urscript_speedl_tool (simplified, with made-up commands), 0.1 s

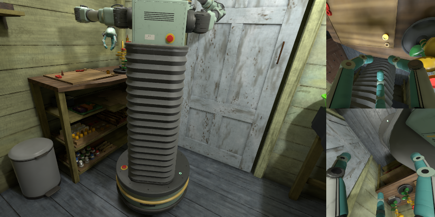R 136 -54 1229, 0 100 0, -100 0 8, 142, tips 0 -82 147, 71 41 147, -71 41 147. L -420 98 1433, -1 94 -34, 3 34 94, 40, tips 0 28 146, 24 -14 147, -24 -14 147. Base. Camera 1117, 2 39 92, 100 -6 0

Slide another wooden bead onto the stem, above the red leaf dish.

right: speedl(in_tool([0.000, 0.000, 0.000, 0.00, 0.00, 0.00]), a=5)
right: rq_move(0)
right: set_thumb([0.000, 0.000, 0.000])
right: set_index([0.000, 0.000, 0.000])
right: set_middle([0.000, 0.000, 0.000])
left: speedl(in_tool([0.002, 0.051, 0.139, 0.25, -0.46, -1.06]), a=5)
left: rq_move(183)
left: set_thumb([0.000, 0.000, 0.000])
left: set_index([0.000, 0.000, 0.000])
left: set_middle([0.000, 0.000, 0.000])
set_base([0.000, 0.000, 0.00])
